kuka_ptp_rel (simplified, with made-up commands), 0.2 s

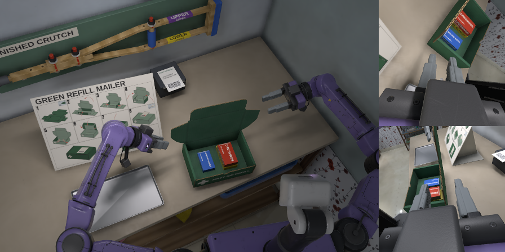R joints 94 53 89 74 12 -90 -56, 573 -166 1018, -9 96 -26, 100 9 0, 44. L joints 101 75 89 104 -24 -82 -4, 499 233 969, 12 -72 -68, -82 -46 34, 22. Torso joints 625. Base. Camera -110 333 2110, 50 -15 -85, -19 -98 7

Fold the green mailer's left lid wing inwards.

R: PTP_REL {A1 0.38, A2 -1.68, A3 -0.40, A4 2.99, A5 -2.28, A6 5.75, A7 -1.02}
L: PTP_REL {A1 -4.39, A2 -0.82, A3 2.91, A4 -3.47, A5 4.36, A6 0.72, A7 -11.16}
